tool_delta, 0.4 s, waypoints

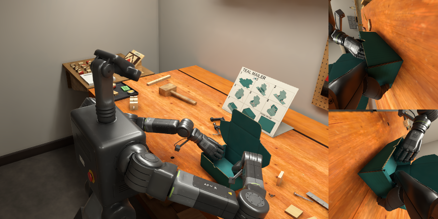R 358 915 1054, 44 89 12, -48 12 87, 20, tips 15 28 124, 20 61 123, 4 66 125, -13 61 122, -27 63 109. L 261 900 1231, 61 67 43, -50 -10 86, 3, tips 19 -37 123, 29 -55 124, 5 -55 123, -12 -54 121, -28 -55 109. Base. Camera 934, 0 46 89, 100 0 0

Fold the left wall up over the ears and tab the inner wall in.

R502497504502501499502t500500500i501505502m500500500r500500500l500500500 L504504505494499508497t495486495i491508497m499503499r500502499l500499500 B500500500
